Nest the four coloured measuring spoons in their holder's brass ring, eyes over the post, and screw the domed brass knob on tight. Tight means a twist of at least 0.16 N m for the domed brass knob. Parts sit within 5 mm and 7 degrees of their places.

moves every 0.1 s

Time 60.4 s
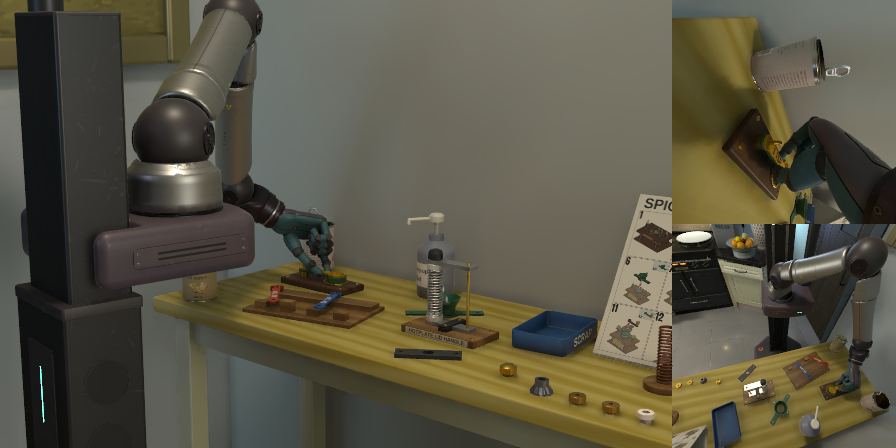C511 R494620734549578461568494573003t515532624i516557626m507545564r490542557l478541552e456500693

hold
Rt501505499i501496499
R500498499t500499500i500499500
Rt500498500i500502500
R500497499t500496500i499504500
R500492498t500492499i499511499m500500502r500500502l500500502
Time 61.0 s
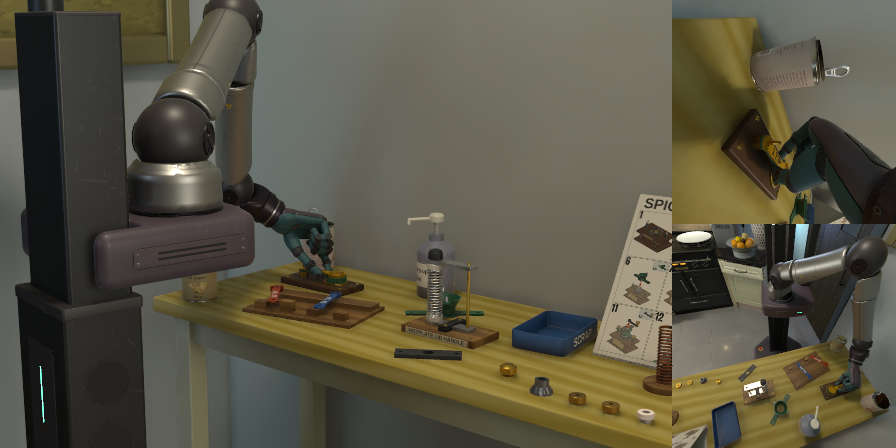C511 R494620734549578461568494574007t515530625i516559626m507545564r490542557l478541552e456500693

R500484498t500493500m500498504r500500503l501498503
R499470498500499500500t500497500i500507500m500499503r500499504l501498503
R498459496500496500500t500501500i500502500m500498505l500499502
R496459492500490500500m500498504r500500502l500500502
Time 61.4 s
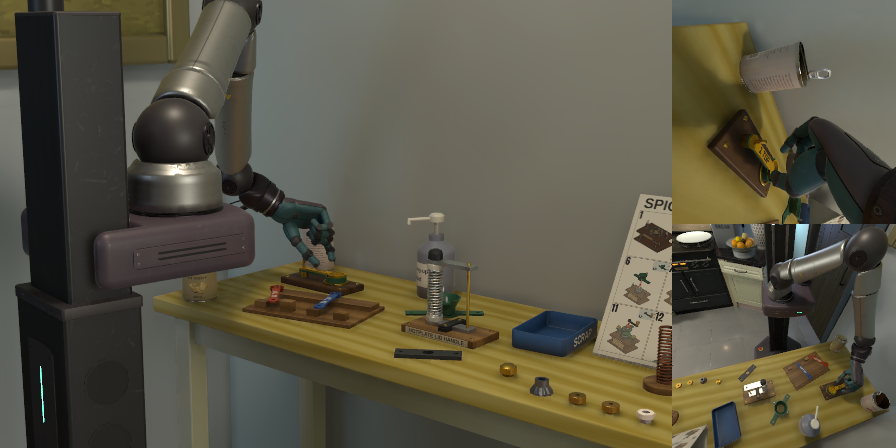C511 R494613734550578462567494574016t515524624i515569626m507543568r490541561l478540555e456494689

R493466488500483500500i500499500r500500502l500500502
R491477485500478499500m500500502
R490486484500475499500m500501502r500500502l501500502
R490493483500473499500r500500502
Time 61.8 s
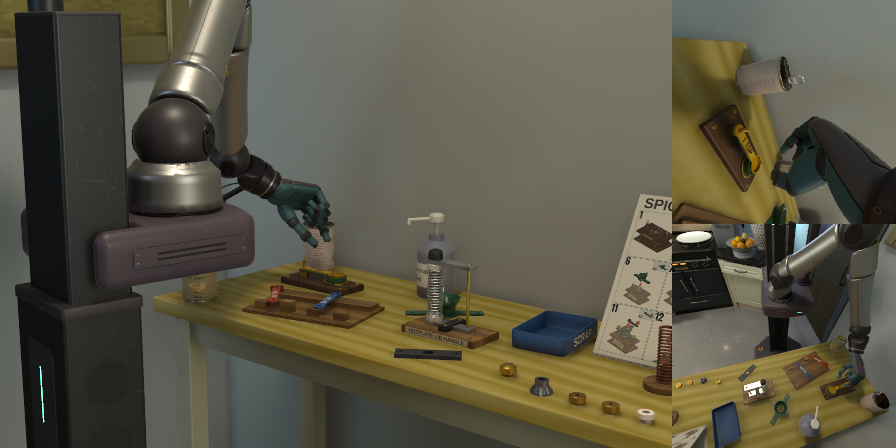C511 R492604731557577473550493586014t515526624i515568626m507542571r490541563l478539557e455484681

R490498482500473500500r500500502l500500502
R490501481500473500500m499501502l500500501
R490503481500473500500r500499501
R490503481500473500500l501500501
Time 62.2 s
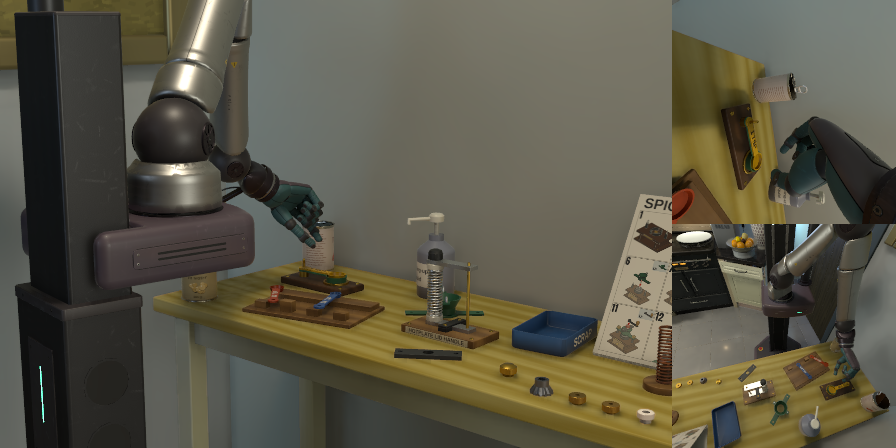C511 R489603727563577490523493597015t515526624i515568626m506543573r490541565l478539559e456479677

R490504482500473500500
R490504482501473501500
R490504482501473501500
R491504482500472501500
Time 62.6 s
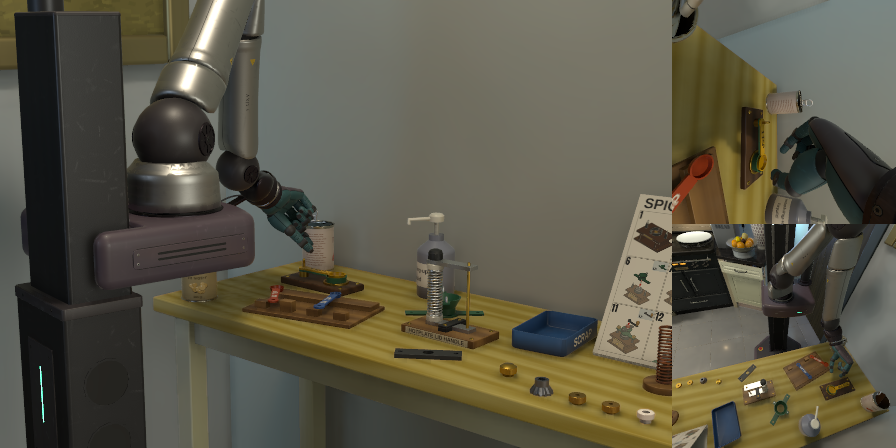C511 R486605722563577509495493600015t515526624i515568626m506543574r490540566l479539560e462478674

R491505482500472500500
R491504482500472500500
R491505482501473500500
R491504483501473500500
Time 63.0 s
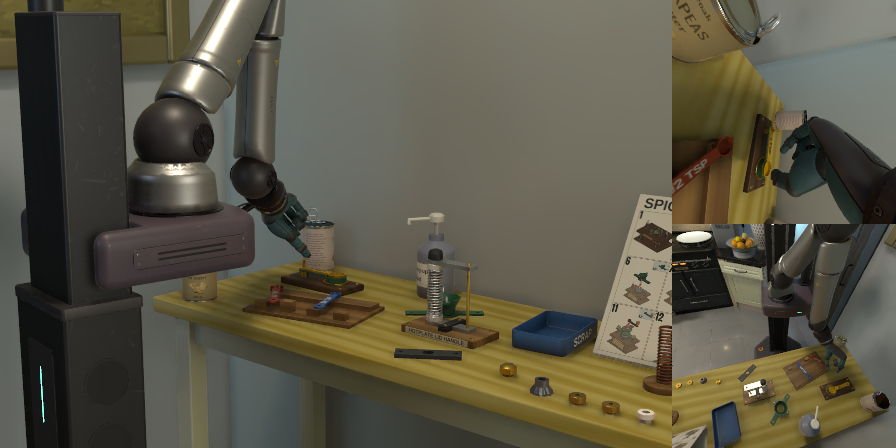C511 R483606718558577527466493594015t515526624i515568626m506543574r490540566l479539560e471479670

R491504483501473500500
R492504483500473500500
R492505482500472500500
R493505482500472500500
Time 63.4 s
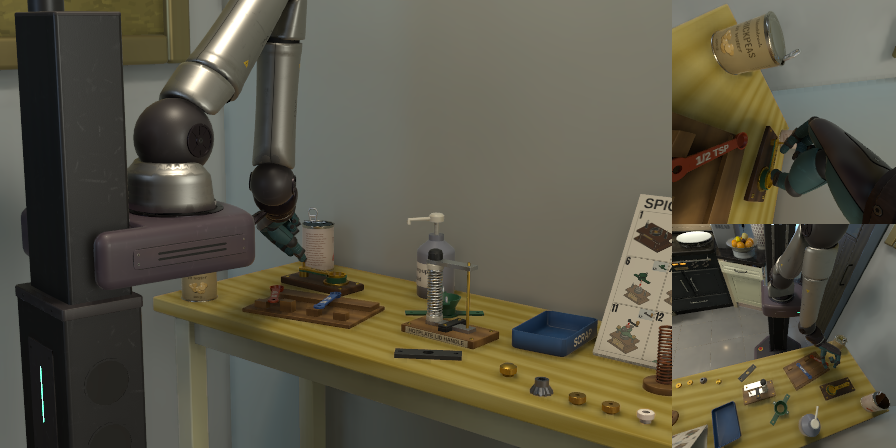C511 R480608713548577542441493580015t515526624i515568626m506543574r490540566l479539560e480480666

R493505482500472500500
R493504483500473500500
R493504483500473500500
R493504483500473500500
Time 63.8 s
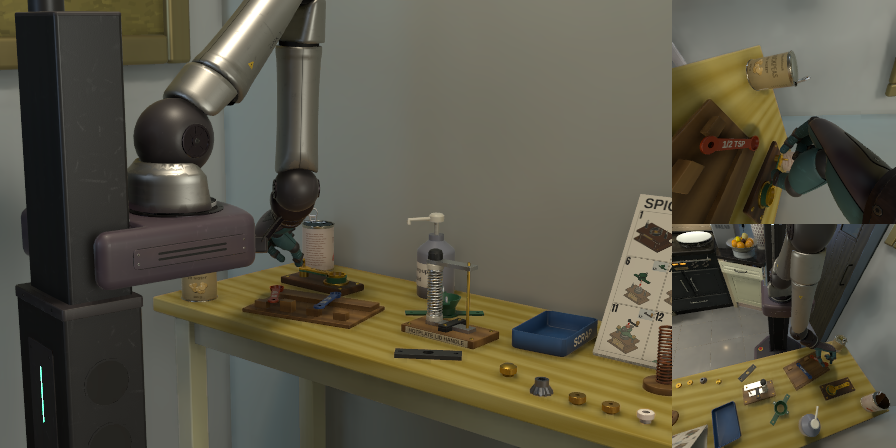C511 R478609709534576555420493559015t515526624i515568626m506543574r490540566l479539560e486482661

R493505483500473500500
R494505484500473500500
R493505484500472500500
R493504484500472500500
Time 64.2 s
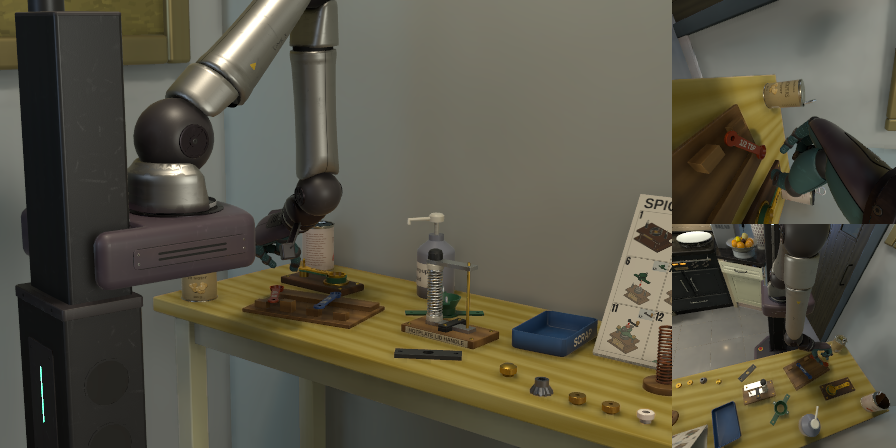C511 R475611705517576563406493534015t515526624i515568626m506543574r490540566l479539560e490483660

R494505485500473500500
R495508487500478500500
R496511490500484500500
R497510494500490500500
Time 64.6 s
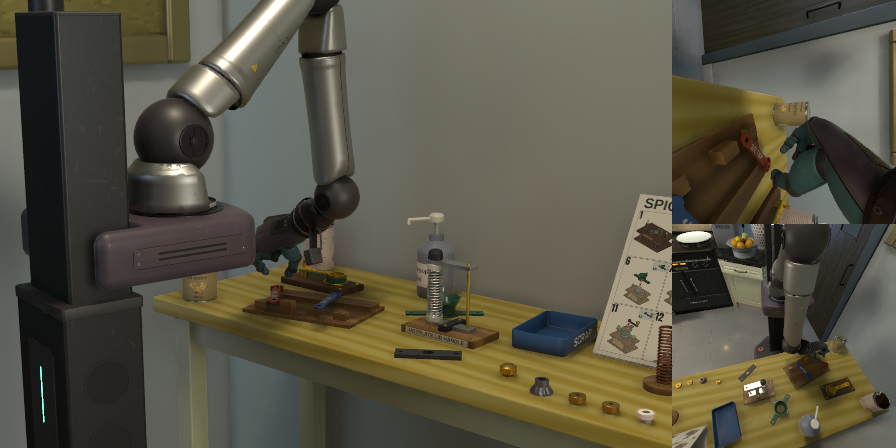C511 R473613701501576565401494509015t515526624i515568626m506543574r490540566l479539560e491486662

hold
R499502498
hold
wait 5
R500504499
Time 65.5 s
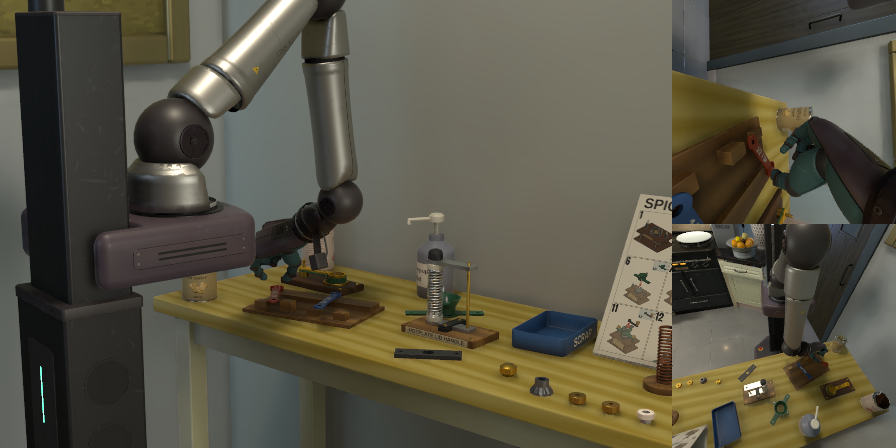C511 R472615700498576565400494505015t515526624i515568626m506543574r490540566l479539560e492488663

R500509499
R500514499
R500517500
R499516499
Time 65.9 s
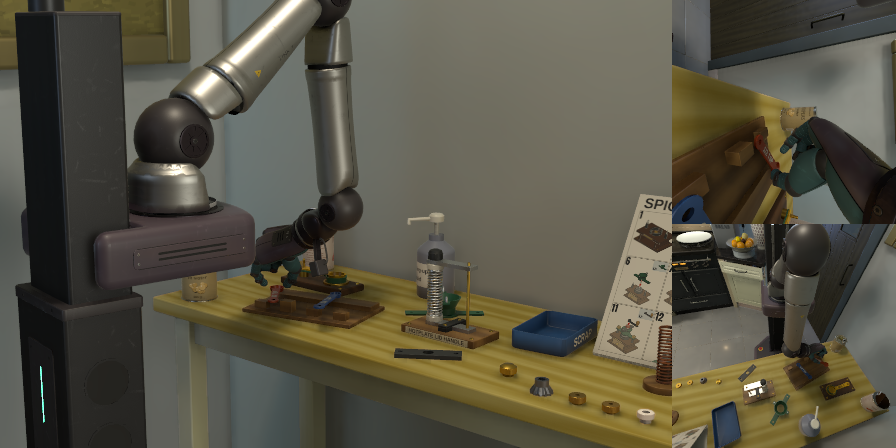C511 R472618700498576565400494505015t515526624i515568626m506543574r490540566l479539560e494491664

R499514499
R499509499
hold
hold
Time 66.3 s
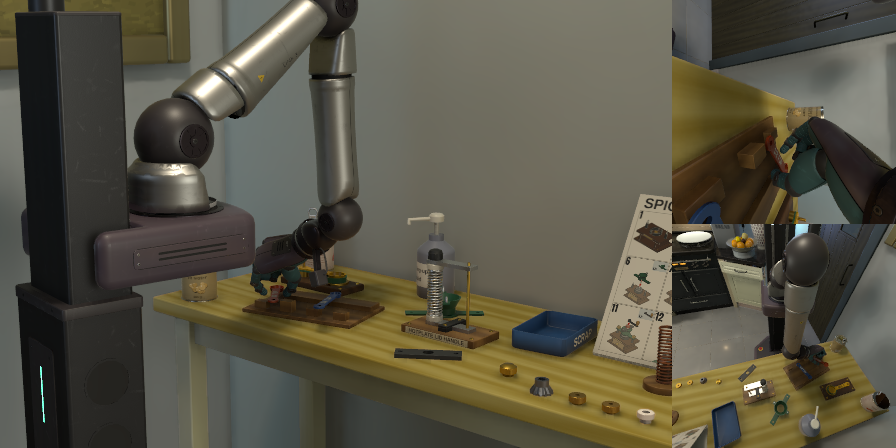C511 R472622700498576565400494505015t515526624i515568626m506543574r490540566l479539560e496495666

R500500499
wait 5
Rt500504500i500495500
hold
Rt500504500i500494500
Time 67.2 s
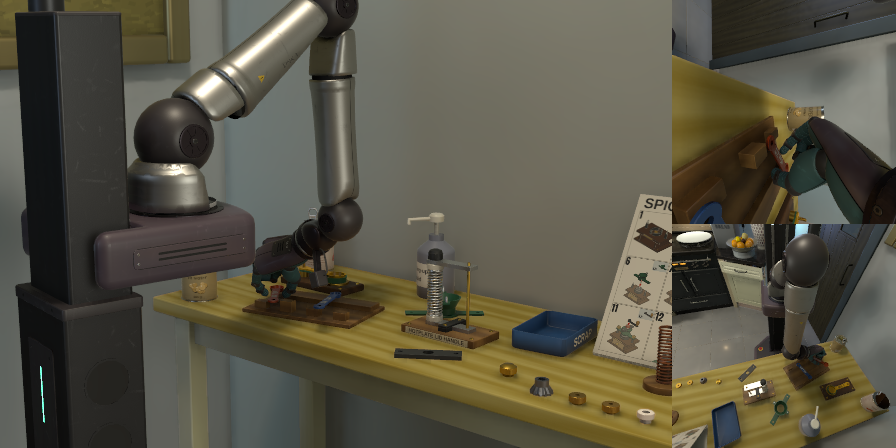C511 R472622700498576565400494505011t515528624i515565626m506543574r490540566l479539560e496495666

Rt500504500i500494500
Ri500494500
Rt500503500i501494500
Rt500504500i501494500
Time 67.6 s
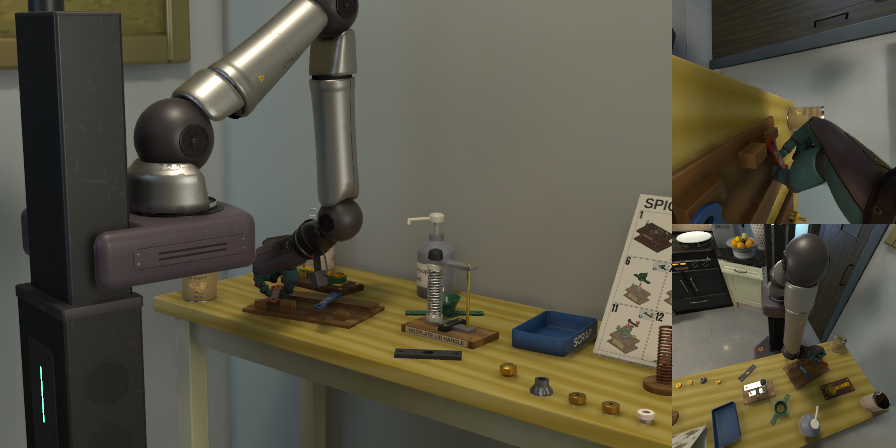C511 R472622700498576565400494505004t515531624i516559626m506543574r490540566l479539560e496495666

Rt500502500i501496499
Rt501506498i501493497m500500498r500500498l500500498
Rt501507498i501493497m501500497r500500497
R500496499500501500500t501510497i501491497l501500497
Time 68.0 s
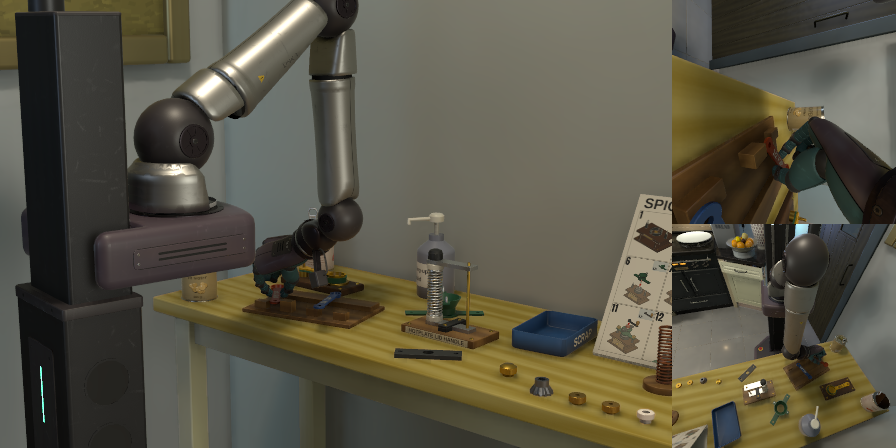C511 R472622700498576565400494505003t515532624i516557625m506543573r490540564l479539558e496495666

R500489500m500500497r500500497
R501483502500506500500m500500497r500500497l501501498
R502478506500512500500m500500497l500500498
R504479509500519500500m500500497r500500497l500500498
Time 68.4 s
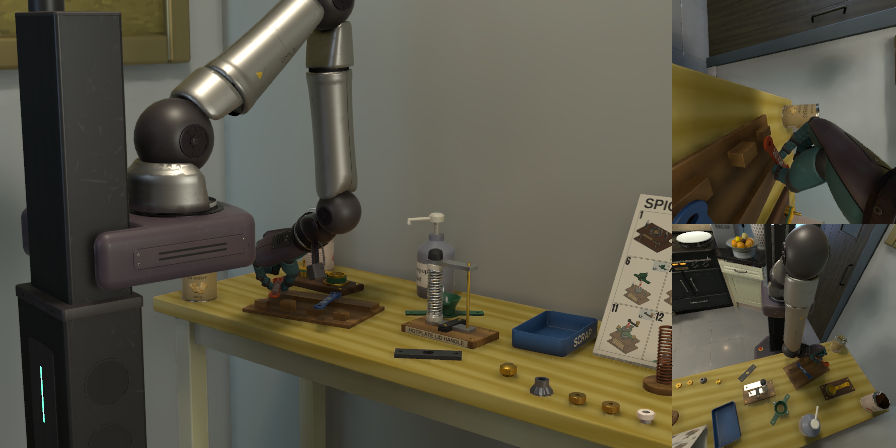C511 R473618701501576565401494510003t515532624i516557626m507543569r490540561l479540556e495491664

R505483511500524500500
R505488512500526500500m500500497r500501498l500501498
R505490513500527500500
R506492513500527500500
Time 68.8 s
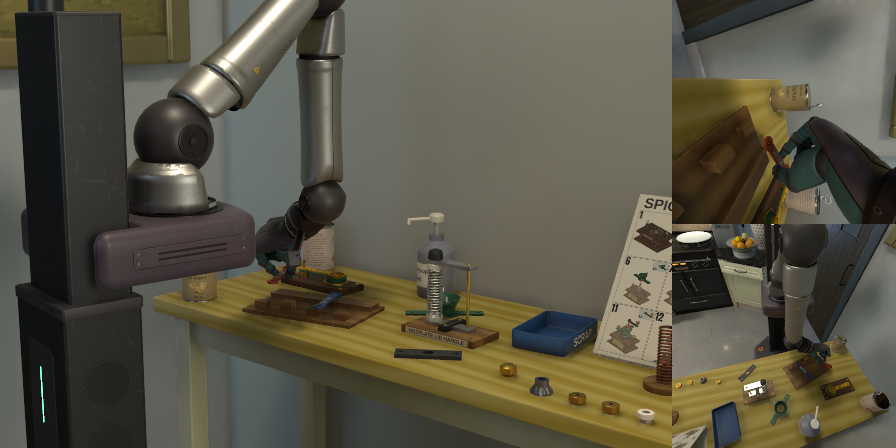C511 R475614705518576562407493535003t515532624i516557626m507544566r490541559l478541553e492486661

R506492513500527500500t501508498m500501498r500501499l500501499
R506493513500527500500
R505492513501527500500
R506492514501527500500r500501499
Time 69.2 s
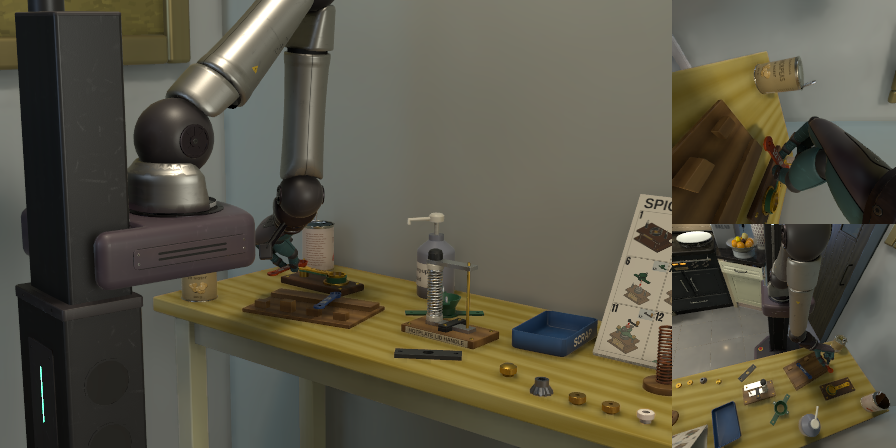C511 R478612709535577554421493561004t515532624i516557626m507545564r490541558l478541553e489484661

R506492514501527500500
R507492514500527500500
R507492514500527500500
R507492514500527500500
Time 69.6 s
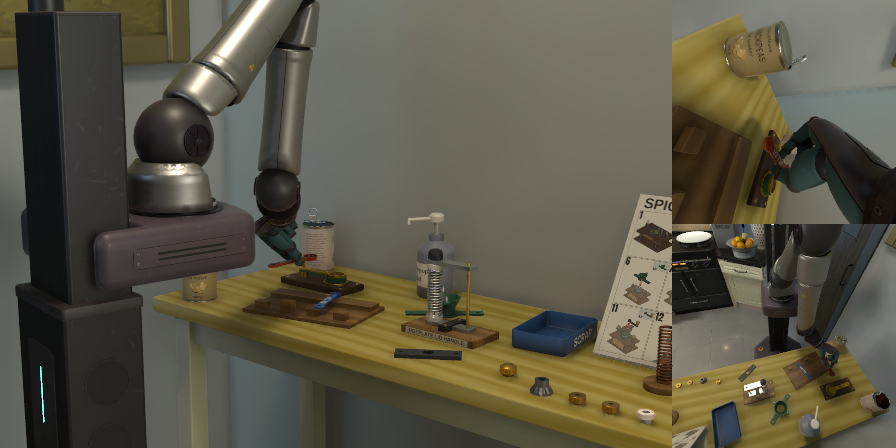C511 R480609714549577542441493581004t515532624i516557626m507545564r490542557l478542552e483482665

R507492515500528500500
R507492515500528500500
R507492515500528499500
R507492515500527499500
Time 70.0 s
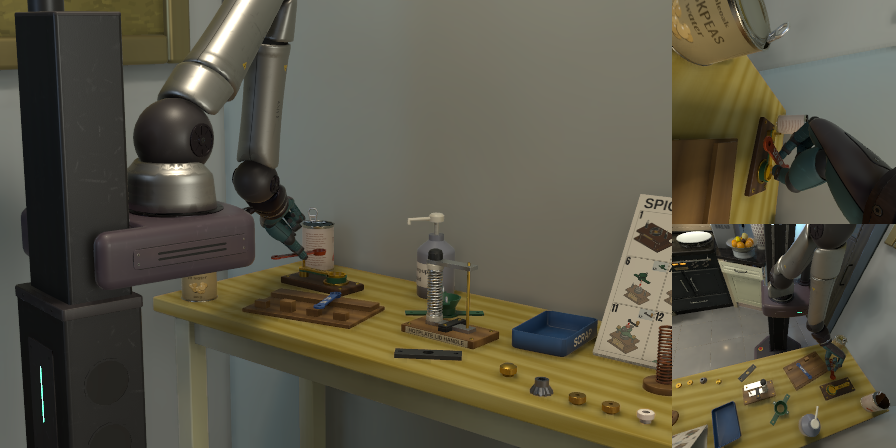C511 R483607718559577526467493594004t515532624i516557626m507545564r490542557l478542552e474480670

R507492514500527500500
R507492515500527500500
R508492515500527500500
R508492515500527500500
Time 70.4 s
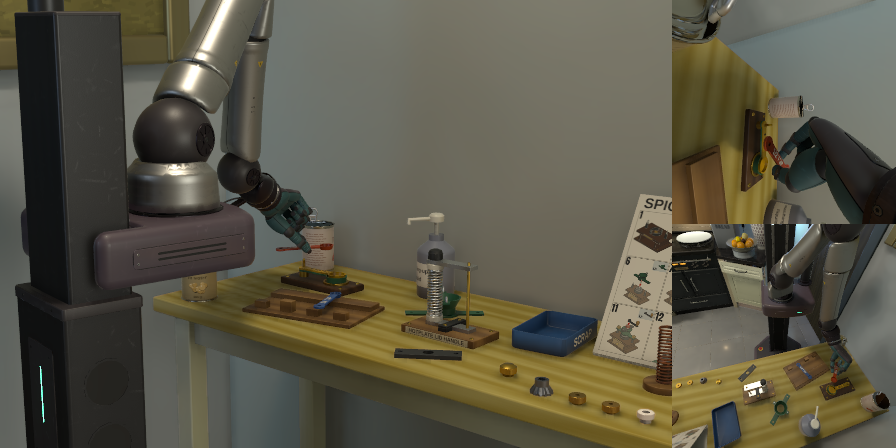C511 R486605723564577508495493600004t515532624i516557626m507545564r490542557l478542552e464479673

R508492515500528500500e478502510
R508493515501528500500e482504510
R508493515500528500500
R508495515500527500500
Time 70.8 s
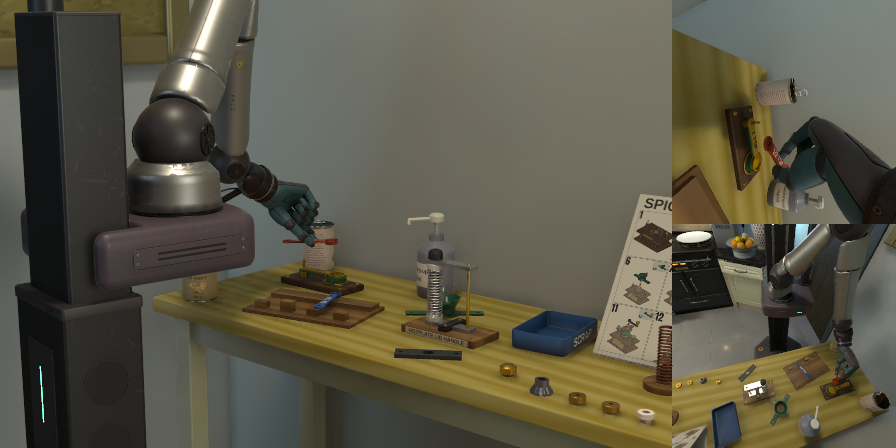C511 R488603727563577490525493597004t515532624i516557626m507545564r490542557l478542552e458480676

R508496514500527500500
R508500514500527500500
R509503514500527500500
R508512513500525500500
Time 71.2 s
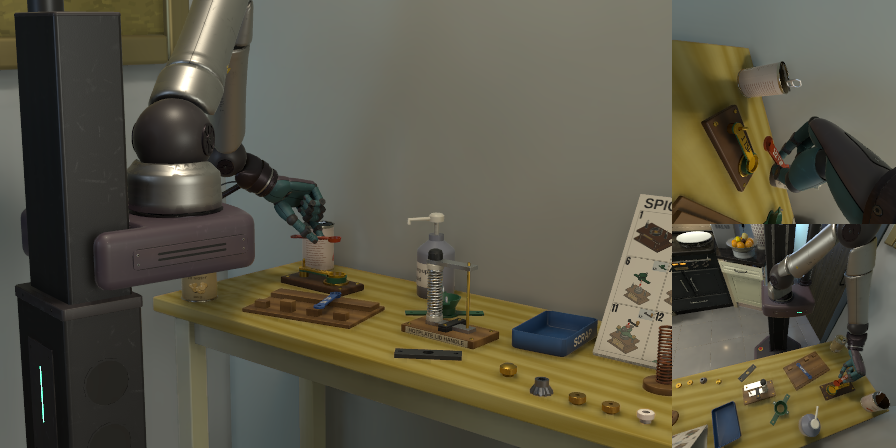C511 R491602731558577472551493586004t515532624i516557626m507545564r490542557l478542552e456484681

R507522511500521500500
R505529507500515500500
R503529503
R501522501
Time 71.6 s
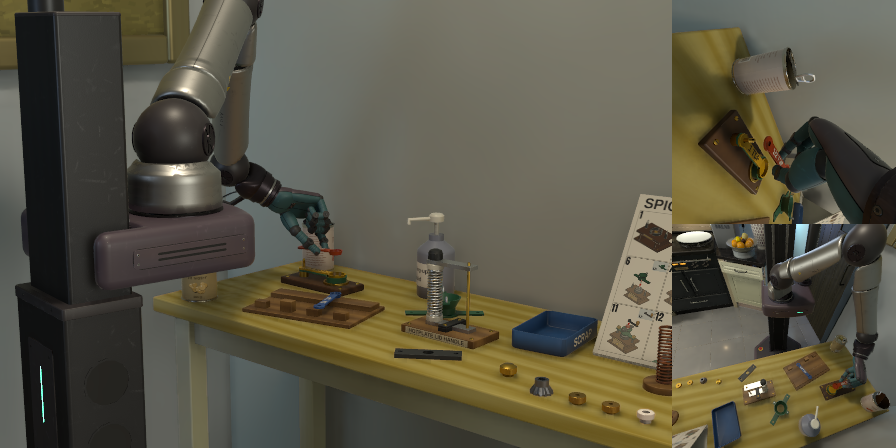C511 R493610734551577461567493574004t515532624i516557626m507545564r490542557l478542552e457493689

R500513499
hold
hold
hold
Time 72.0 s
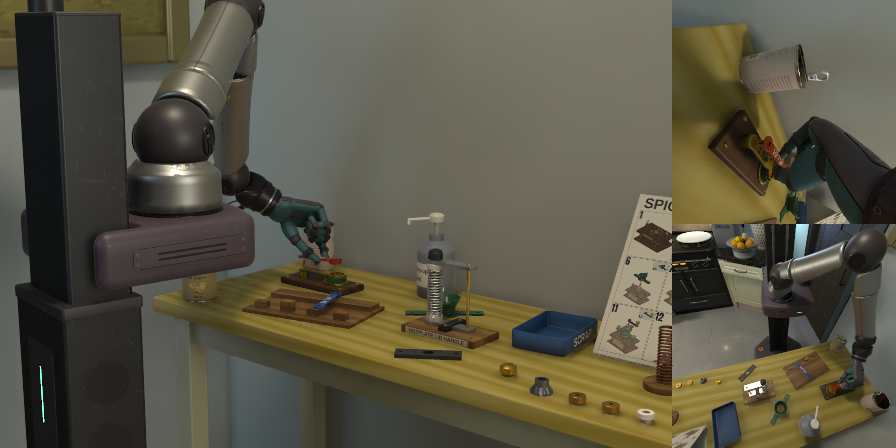C511 R493614734551577461567493574004t515532624i516557626m507545564r490542557l478542552e457496690

hold
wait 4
R501500499502499503500
R503501500503498505500
R503501500503498505500
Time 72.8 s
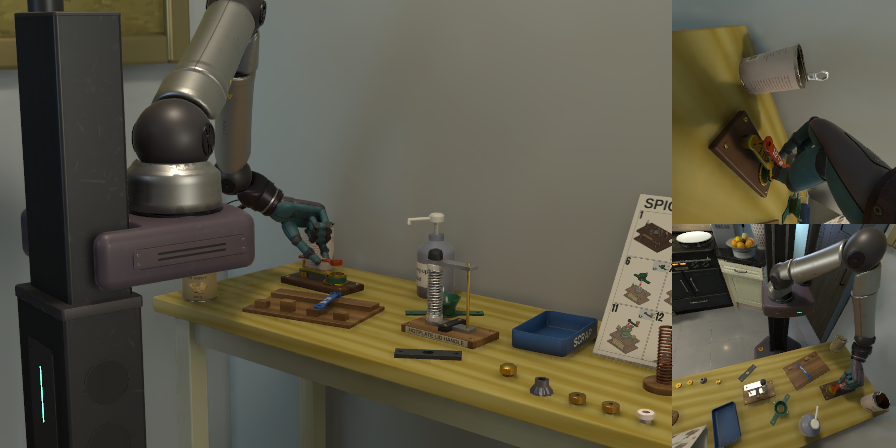C511 R493614735549579463567494574004t515532624i516557626m507545564r490542557l478542552e458496690

R502502500502499504500
R500504499
R499507498
R500509498
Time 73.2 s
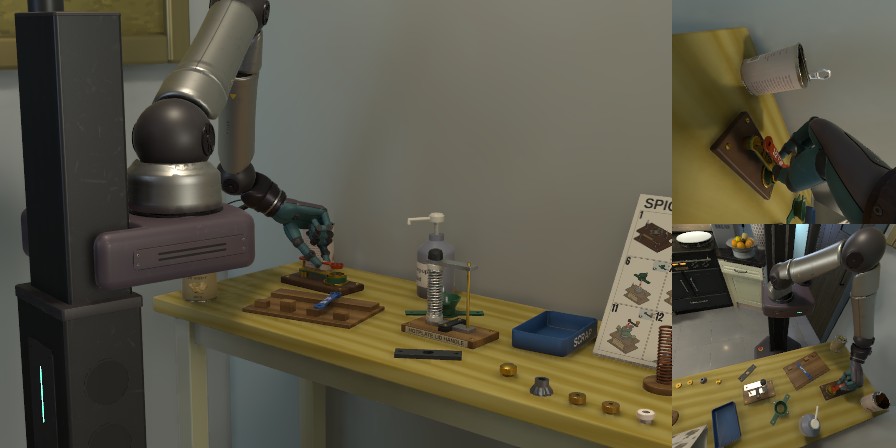C511 R493616735547580464566495574004t515532624i516557626m507545564r490542557l478542552e459495689

R500509499
R500506499
hold
R500501499
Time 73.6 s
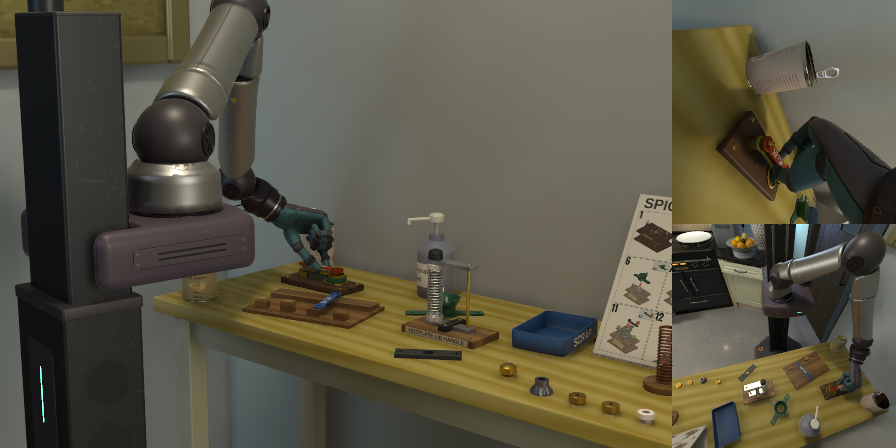C511 R493618735547580464566494574004t515532624i516557626m507545564r490542557l478542552e459497691

hold
Rt501509498i501492498
hold
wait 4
R499500499
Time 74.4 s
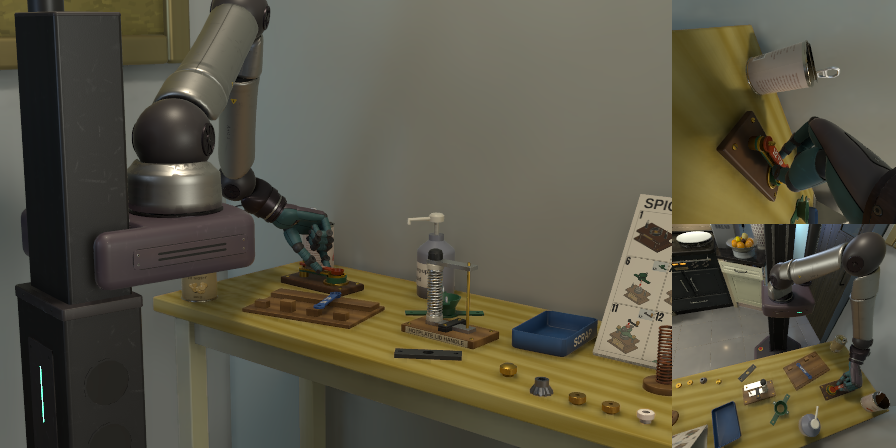C511 R493618735547580464566495575003t515532624i516557626m507545564r490542557l478542552e459497691

R499502499
R499503499
hold
R500501499
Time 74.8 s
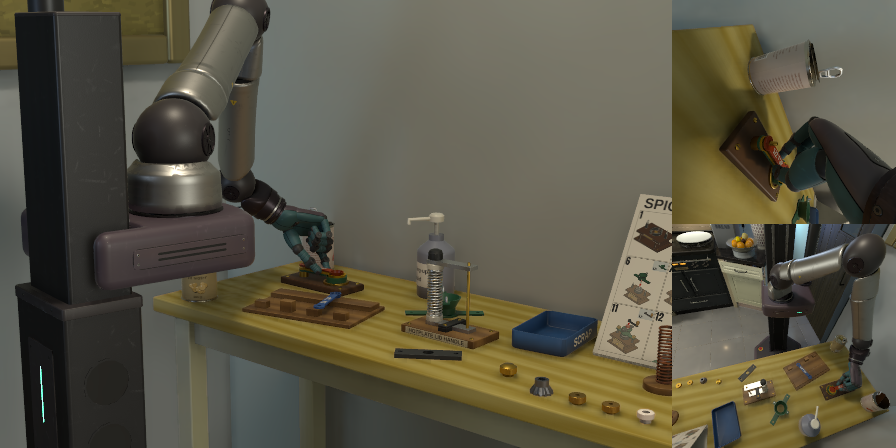C511 R493619735547580464566495575003t515532624i516557626m507545564r490542557l478542552e459498691

hold
hold
hold
hold
hold
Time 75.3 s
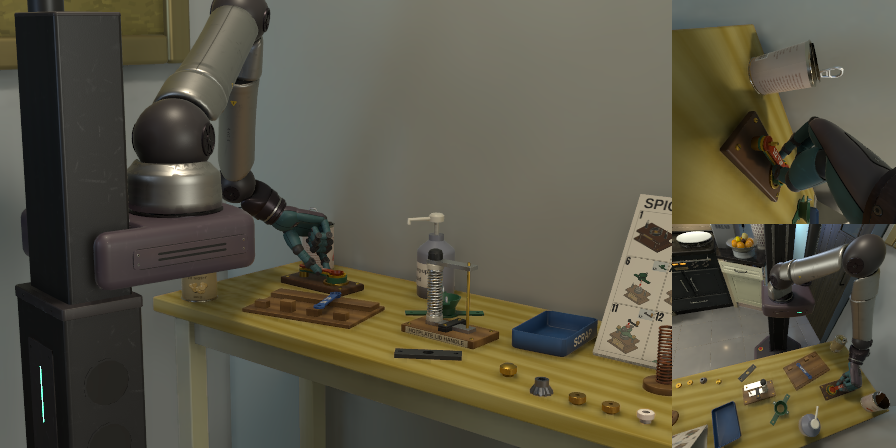C511 R493619735547580464566494575003t515533624i516557626m507545564r490542557l478542552e459498691

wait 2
Rt501504499i501496499
R500498498t500499500i500499500
Rt500498500i500502500
Rt500496500i499504500
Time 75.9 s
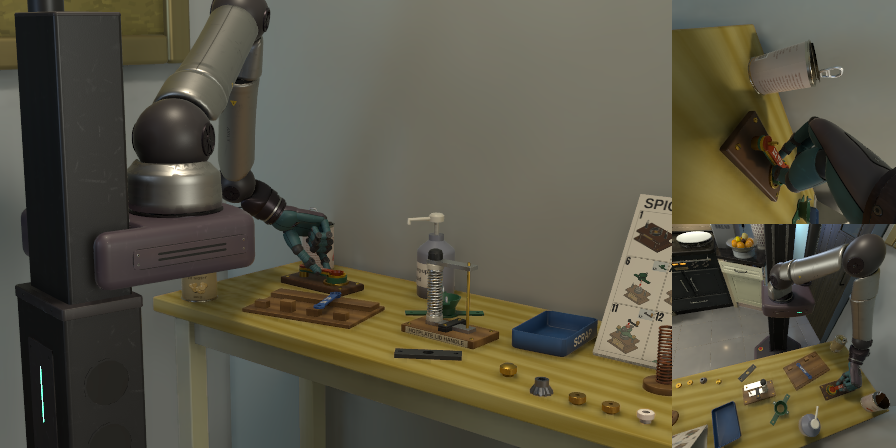C511 R493619735547580464566495575005t515531625i516558627m507545564r490542557l478542552e459498691

R500493499t500491500i499512499m500500502r500500502l500500501
R500486499m500498504l501498503
R500473496500497500500t500498500i500507499m500497505r500498506l500499503
R500465493500493500500i500501500m500498505l501497504
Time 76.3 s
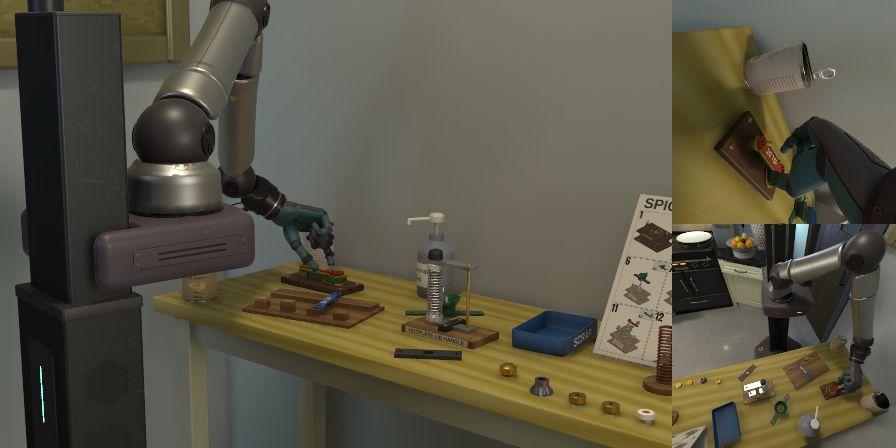C511 R493616735547580464566495575017t515523625i515569625m507543568r490542560l478540555e459496689

R500465487500487499500i500499500r500500504
R500473482501481499500m500500502r500500502l501499503
R500483477501477499500m500500502r500500502
R500491475501475499500
